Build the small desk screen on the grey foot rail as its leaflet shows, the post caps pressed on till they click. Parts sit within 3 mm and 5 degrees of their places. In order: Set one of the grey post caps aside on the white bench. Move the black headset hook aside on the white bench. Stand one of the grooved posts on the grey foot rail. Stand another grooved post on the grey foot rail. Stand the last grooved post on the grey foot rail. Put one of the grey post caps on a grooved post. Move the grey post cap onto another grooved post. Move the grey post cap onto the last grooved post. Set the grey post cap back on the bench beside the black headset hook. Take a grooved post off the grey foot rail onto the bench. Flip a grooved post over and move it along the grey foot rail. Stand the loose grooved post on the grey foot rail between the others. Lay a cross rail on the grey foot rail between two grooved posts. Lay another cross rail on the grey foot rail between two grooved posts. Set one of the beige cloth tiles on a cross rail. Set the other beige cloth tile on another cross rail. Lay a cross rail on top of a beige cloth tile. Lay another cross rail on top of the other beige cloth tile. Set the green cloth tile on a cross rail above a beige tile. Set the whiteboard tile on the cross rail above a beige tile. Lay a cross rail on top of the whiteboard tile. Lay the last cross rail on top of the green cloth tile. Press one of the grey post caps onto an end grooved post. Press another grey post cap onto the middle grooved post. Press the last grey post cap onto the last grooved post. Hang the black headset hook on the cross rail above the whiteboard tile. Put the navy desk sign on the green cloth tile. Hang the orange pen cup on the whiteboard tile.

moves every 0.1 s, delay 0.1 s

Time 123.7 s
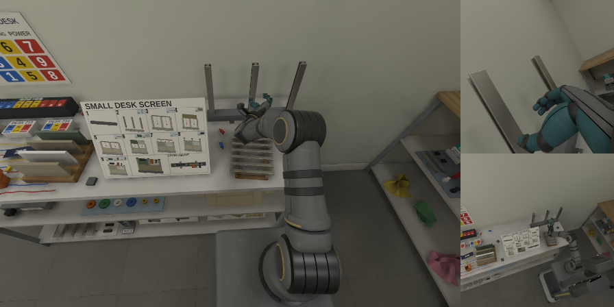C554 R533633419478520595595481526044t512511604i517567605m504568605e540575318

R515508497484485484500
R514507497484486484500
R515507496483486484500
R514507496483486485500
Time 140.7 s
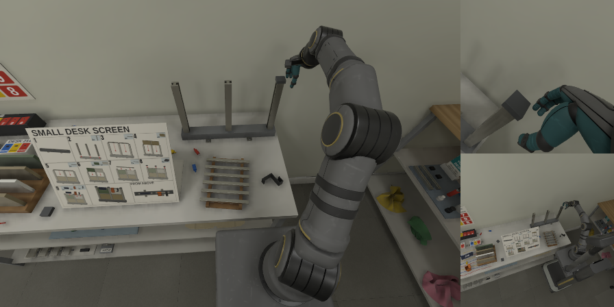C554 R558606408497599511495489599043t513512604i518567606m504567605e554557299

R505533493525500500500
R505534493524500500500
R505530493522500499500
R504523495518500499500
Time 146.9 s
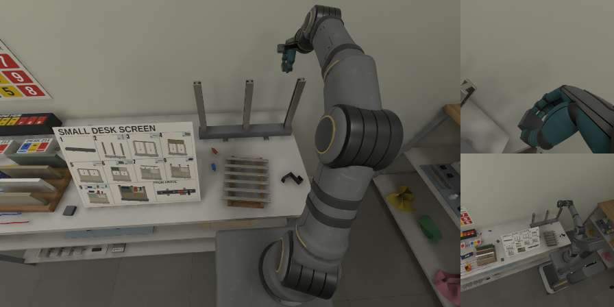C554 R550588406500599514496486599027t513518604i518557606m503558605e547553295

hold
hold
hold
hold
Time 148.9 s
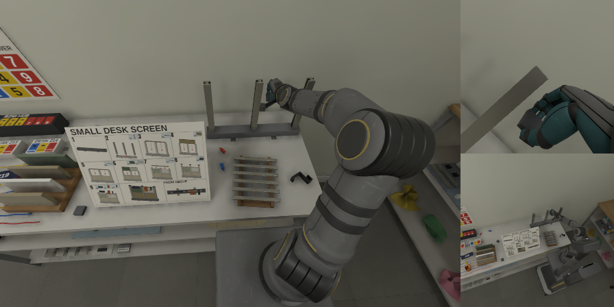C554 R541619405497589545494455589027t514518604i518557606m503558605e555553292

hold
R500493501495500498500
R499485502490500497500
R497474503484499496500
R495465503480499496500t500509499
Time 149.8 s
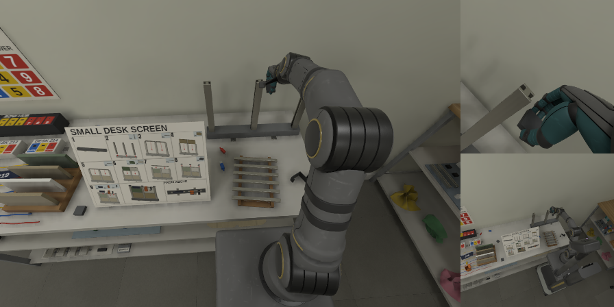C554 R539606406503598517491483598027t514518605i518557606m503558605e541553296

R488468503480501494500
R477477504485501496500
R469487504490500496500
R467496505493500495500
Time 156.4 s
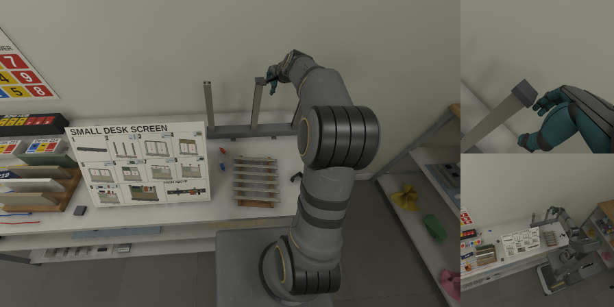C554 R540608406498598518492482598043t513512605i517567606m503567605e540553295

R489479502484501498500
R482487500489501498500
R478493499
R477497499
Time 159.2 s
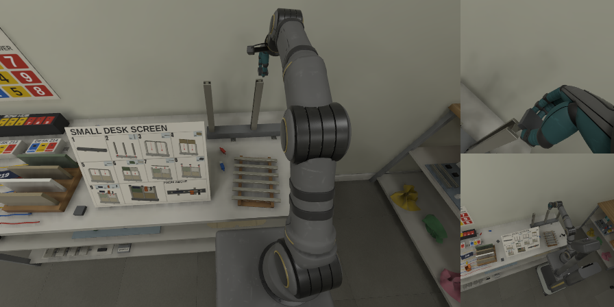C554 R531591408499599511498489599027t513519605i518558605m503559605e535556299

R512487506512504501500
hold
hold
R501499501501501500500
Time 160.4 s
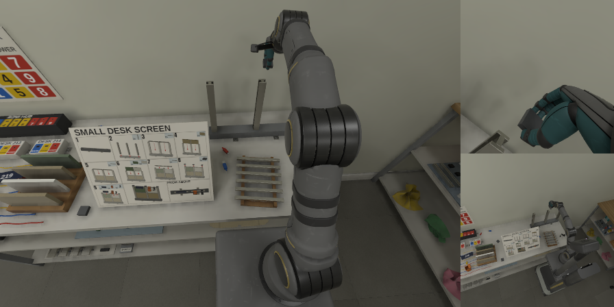C554 R534588410498598522502478598027t513519605i518558605m503559605e534554296

B500558500
B500561500
B500558501
B500551501
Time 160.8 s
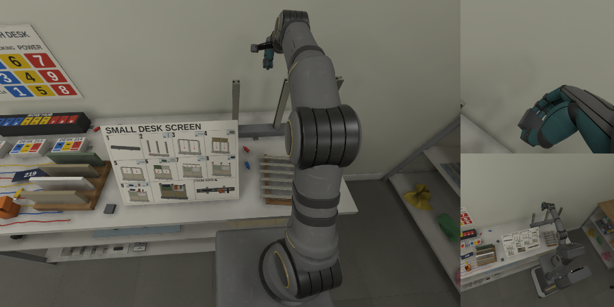C554 R534588410499598522502478598027t513519605i518558605m503559605e536554296

B500540500
B500525500
hold
hold
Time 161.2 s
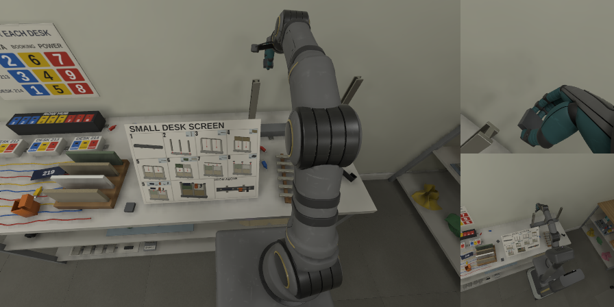C554 R535588410499598522502478598027t513519605i518558605m503559605e537554296

hold
hold
hold
hold
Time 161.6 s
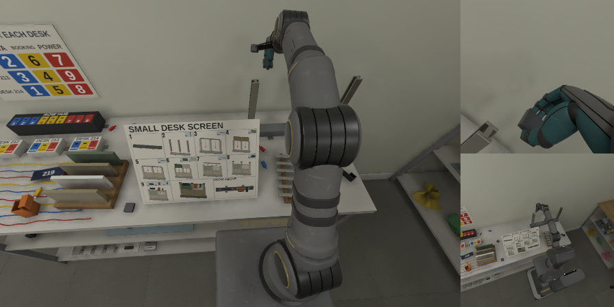C554 R534588410499598522502478598027t513519605i518558605m503559605e536554296

hold
R507500503504502500500
R513502505509503500500
R520515508513504498500
R523530507515504497500
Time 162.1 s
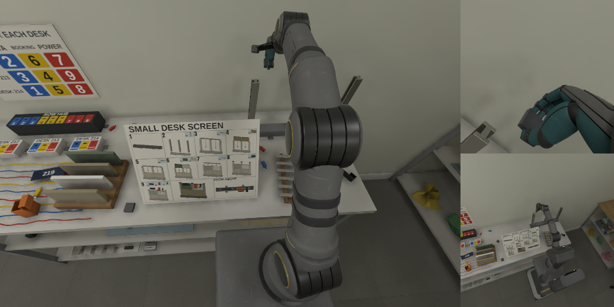C554 R536588411499596526504474596027t513519605i518558605m503559605e536553295

R519546503514501496500
R512557497512498496500
R502562489509494498500
R495561482506492499500
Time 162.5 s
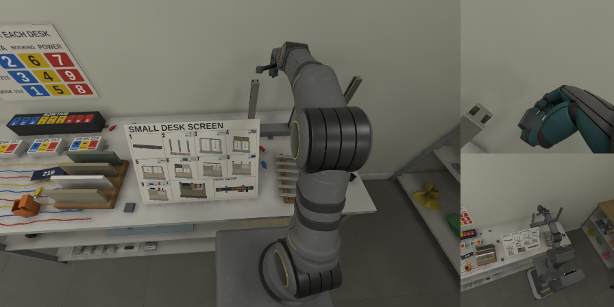C554 R541599413502592539504461592027t513519605i518558605m503559605e538552293

R490550478505492501500
R487537478504492502500
R488522484
hold
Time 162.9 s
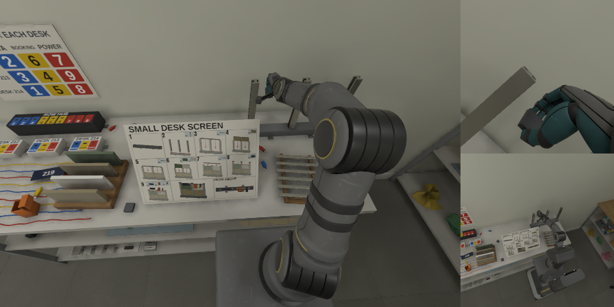C554 R539617406499589545496455589027t513519605i518558605m503559605e549552292

hold
hold
hold
hold
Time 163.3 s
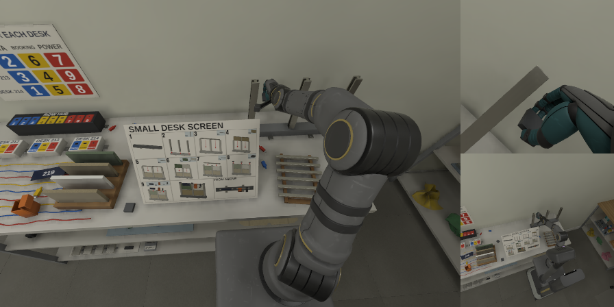C554 R537619405497589546494454589027t513519605i518558605m503559605e550552292

R500493501495500499500
R499485502489500498500
R497474503483500497500
R495465503479500496500
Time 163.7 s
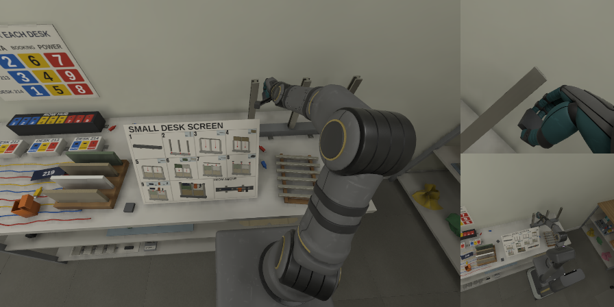C554 R537616405499593537494462592027t513519605i518558605m503559605e545551292

R495460502477500495500
R496458502476501494500
R497459502475501494500
R496461502476502494500
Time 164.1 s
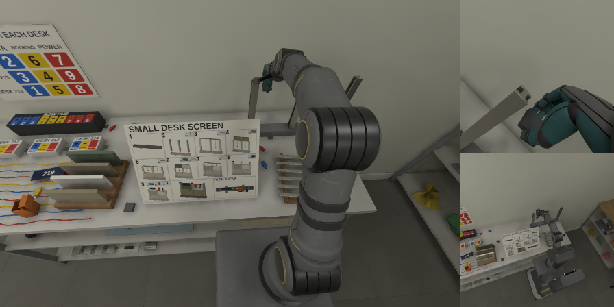C554 R535604405503599514492487599027t513519605i518558605m503559605e538553295

R487469503480501495500
R477477504484501496500
R469487504490501496500
R467495505493500495500
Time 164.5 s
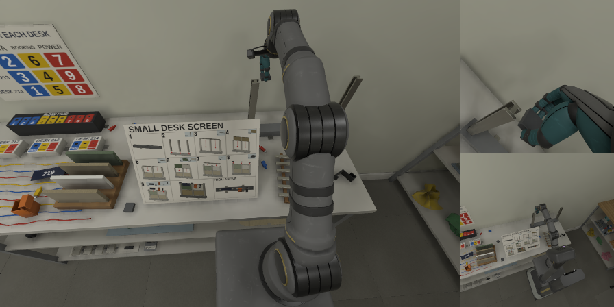C554 R530596406509599495493506600027t513519605i518558605m503559605e535560305

R474502504494500492500
R482507504493500490500
R490508503493500490500
R496508502494500491500
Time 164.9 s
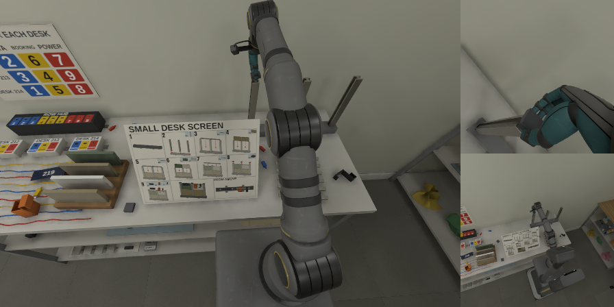C554 R524597407518598488494514599027t513519605i518558605m503559605e530568312

R498507501
R500507500
R502505498
R504504497
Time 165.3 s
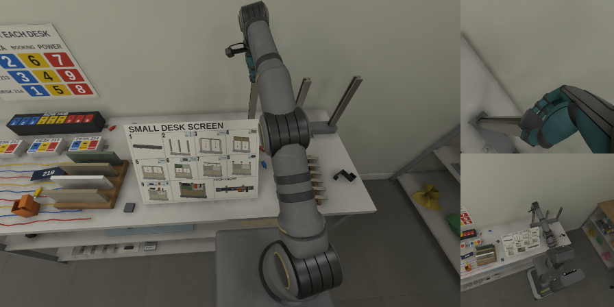C554 R523599407522596485495517598027t513519605i518558605m503559605e529571314

R505502496501500501500
R505501497502500503500
R505501497504500505500
R505500497505500508500
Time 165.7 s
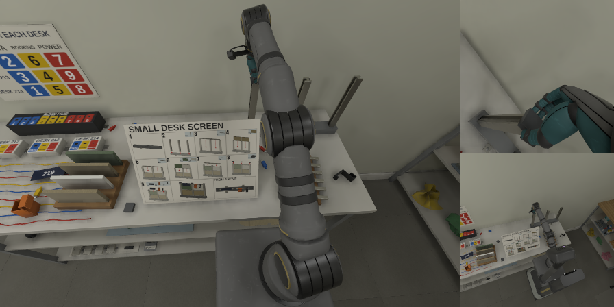C554 R524600406521597486495515599027t513519605i518558605m503559605e530567311

R505500497506500510500
R505500497507500511500
R504501498507500512500
R504501498507500511500
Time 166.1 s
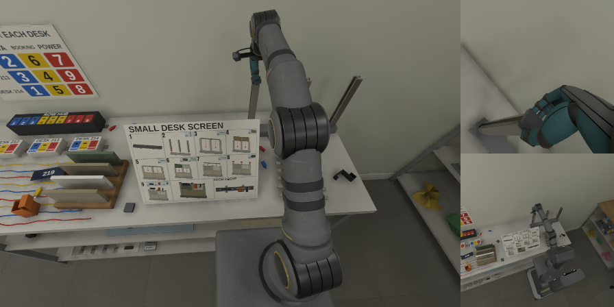C554 R525601405510599493493508599027t513519605i518558605m503559605e533561305

R503501498506500510500
R502501499505500508500
hold
hold
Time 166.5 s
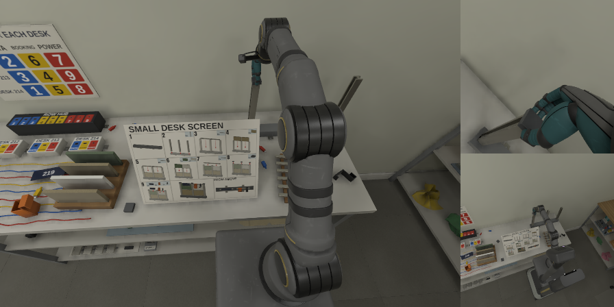C554 R525601405500600498493502600027t513519605i518558605m503559605e535558302

hold
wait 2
Rt500505499i500497500m500499500
Rt501500500i500499500m500499500
Rt500499500i500501500m500501500
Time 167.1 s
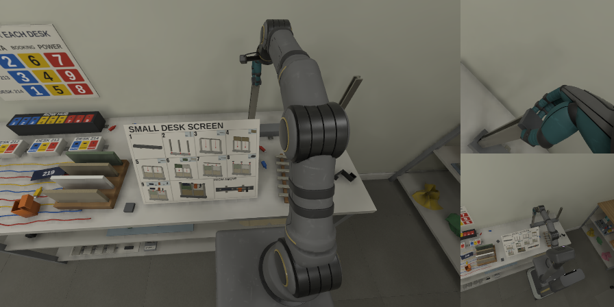C554 R525601405500600499493501600027t513519605i518558606m503559605e535557302

Rt500498500i500502500m500502500
Rt500498500i500503500m500503500
Rt500497500i500503500m500503500
Rt500495500i500507500m500506500
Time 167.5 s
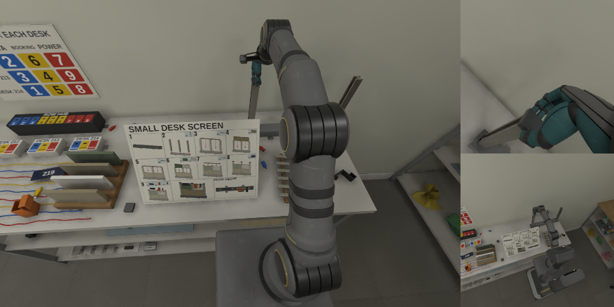C554 R525601405500600499493501600032t513516605i518561606m503561605e535557302

hold
hold
hold
hold
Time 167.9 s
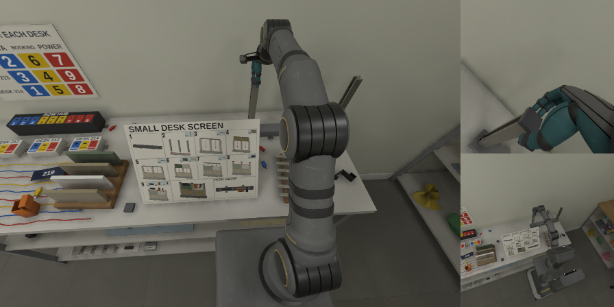C554 R525601405500600499493501600042t513512605i518567606m503566605e535557302

hold
R504500501
R511500502
R520500503
R529501503501500501500
R530506502505500501500
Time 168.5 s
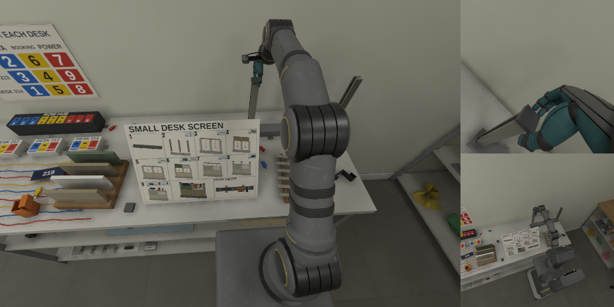C554 R528601406500600499493501600042t513512605i518567606m503567605e536558302

R524514499512500501500
R515522497518500501500
R508528495522500501500
R505531494524500501500
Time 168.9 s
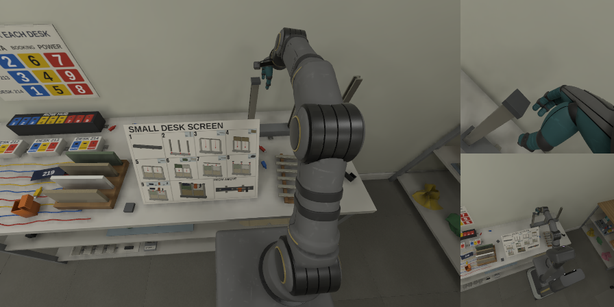C554 R535606406498599511493489599042t513512605i518567606m503567605e540554296

R505533494524501501500
R505532494523501501500
R506528495520502500500
R505518496515502500500
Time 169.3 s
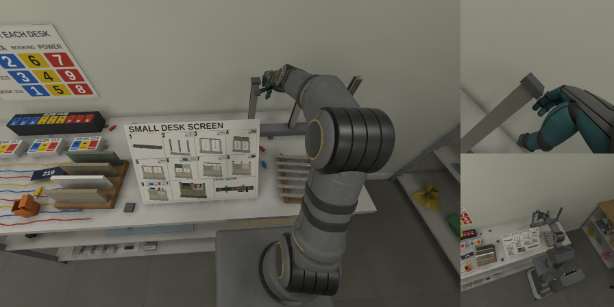C554 R536616405497594535493465593042t513512605i518567606m503567605e547552292

R502508498510501500500
hold
hold
hold
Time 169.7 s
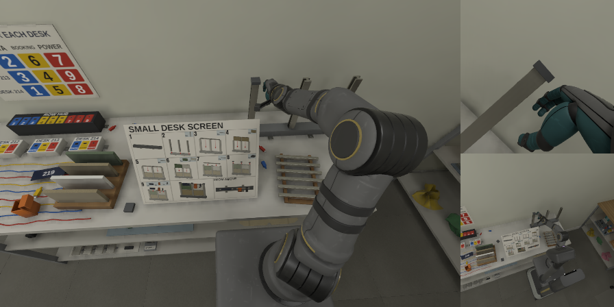C554 R537619405497589545494455589042t513512605i518567606m503567605e553553292

hold
hold
R500495501495500500500
R500489502490500500500
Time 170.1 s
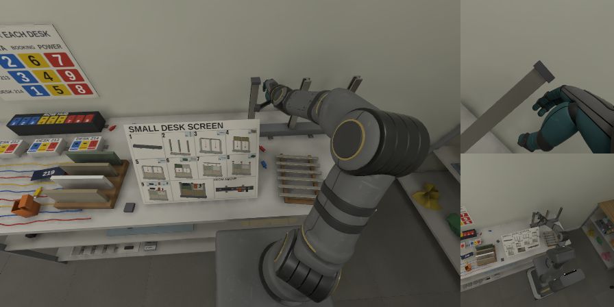C554 R537619405497589545494455589042t513512605i518567606m503567605e552553292

R498483503486499500500
R497476504485499500500
R497472504484499500500
R498469504481500499500
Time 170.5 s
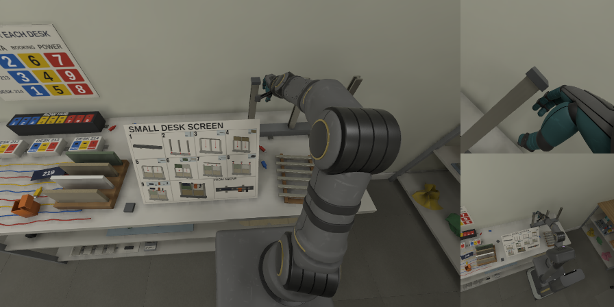C554 R537615405497595532493467594042t513512605i518567606m503567605e544552292

R499470504479500498500
R499470504478501497500
R495474503480501497500
R488480502484501498500
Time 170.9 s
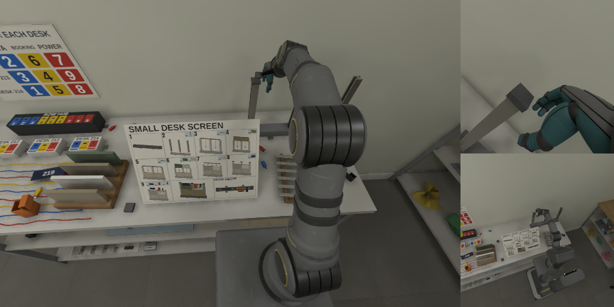C554 R536605406499600509493491599042t513512605i518567606m503567605e537555298

R481487500490500499500
R478493499
R478497499
R480499499499500500500
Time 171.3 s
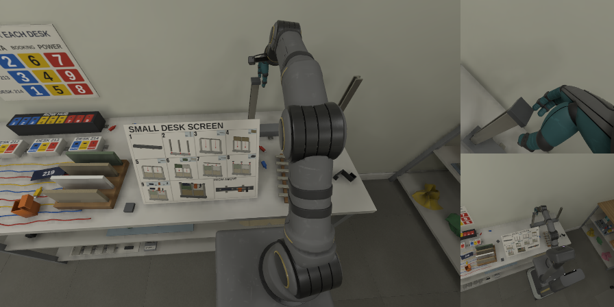C554 R529602406500600500493500600042t513512605i518567606m503567605e534557301

R484500499
R489500499
hold
hold
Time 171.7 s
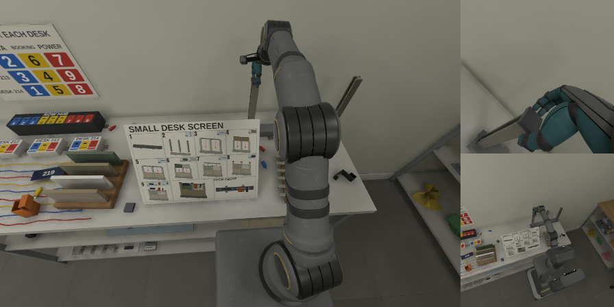C554 R525602405500600500493500600042t513512605i518567606m503567605e533558301

Rt500506500i500495500m500495500
Rt500507500
Ri500495500m500495500
Rt500505500i500494500m500495500
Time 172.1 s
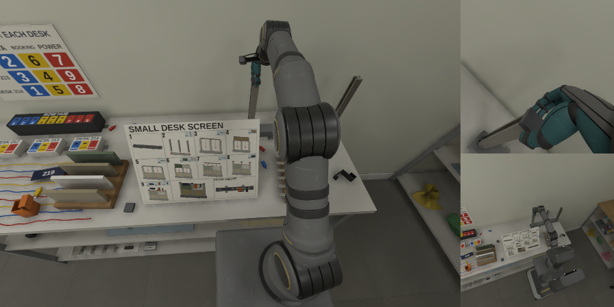C554 R525602405500600500493500600032t513517605i518563606m503562605e532558301

Rt500504500i500494500m500495500
Rt500504500i500494500m500495500
Rt500502499i500498499m500499499
Rt500507498i500496499
Rt501510498i500495499m501499499
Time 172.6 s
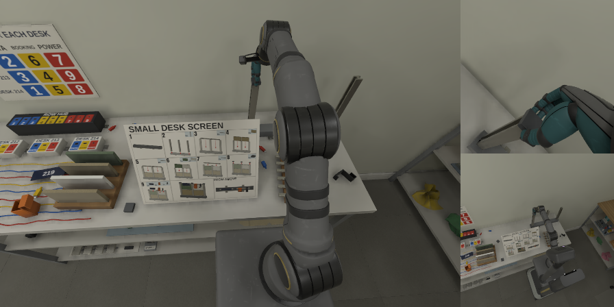C554 R525602405500600500493500600028t513518605i518559606m503559605e532558301

Ri500495499
Ri499494499m500497500
hold
Rm500496499
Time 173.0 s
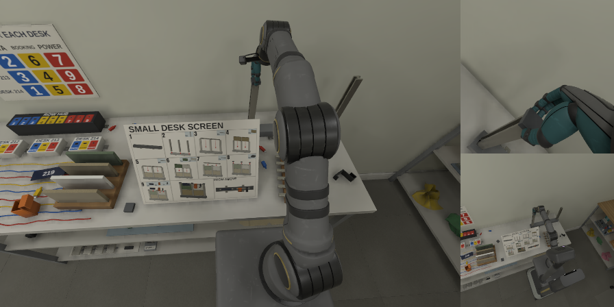C554 R525602405500600500493500600027t513520604i518559606m503560605e532558301

Rm500497499
hold
hold
R502486501
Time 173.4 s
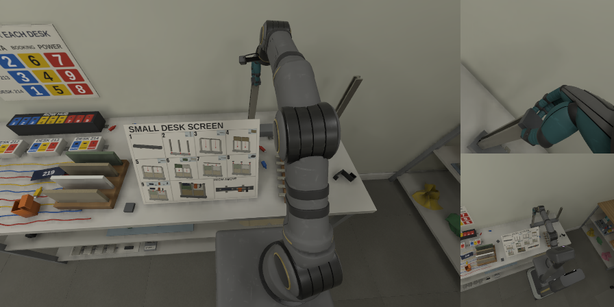C554 R525602405500600500493500600027t513520605i517559606m503559605e532558301

R506475500
R522472494500499501500
R539479486501498501500
R554493477501498501500
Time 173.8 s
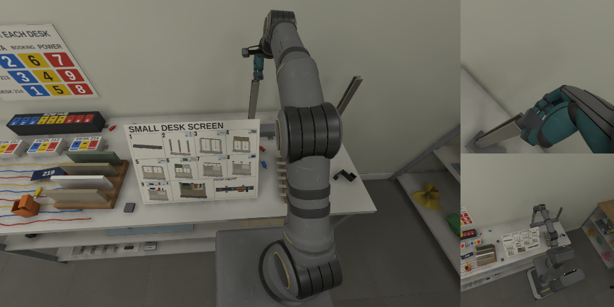C554 R530595404499600500492500600027t513520605i517559606m503559605e535557300

R561506470501498501500
R562518466
R561526464499499500500
R560532464
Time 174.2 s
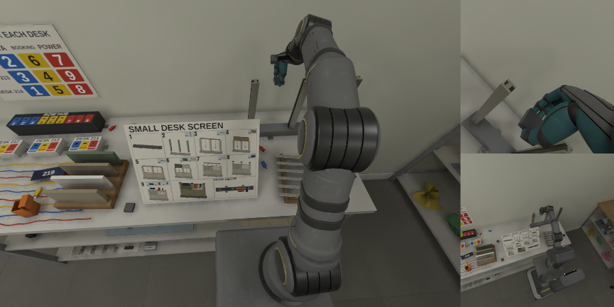C554 R548598395498600501490499600027t513520605i517559606m503559605e541551292

R559536466
R558540468499501499500
R557543470
R555545472
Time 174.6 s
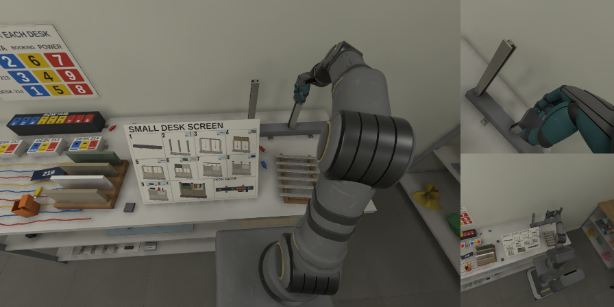C554 R566610385499600500490500600027t513520605i517559606m503559605e545549287

R555547474
R554549476
R554551478499501500500
R552554481
